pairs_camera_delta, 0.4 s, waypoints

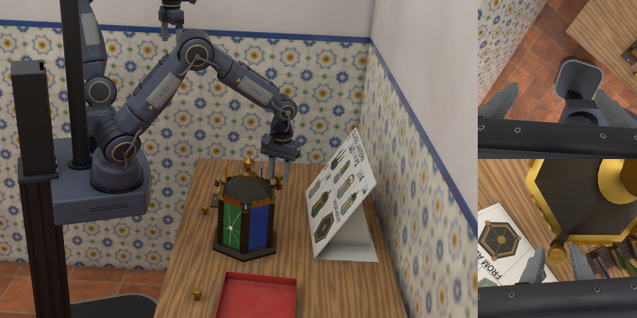R 121 54 1854, -3 91 42, -88 -22 41, 35. L -244 -428 2222, -4 91 42, 51 38 -77, 110. Camera 1040, 4 -90 -43

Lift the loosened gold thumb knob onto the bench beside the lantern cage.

R: position x=+0 y=+0 z=+0 rotation rx=+0.0 ry=+0.1 rz=+0.1 grip=-15
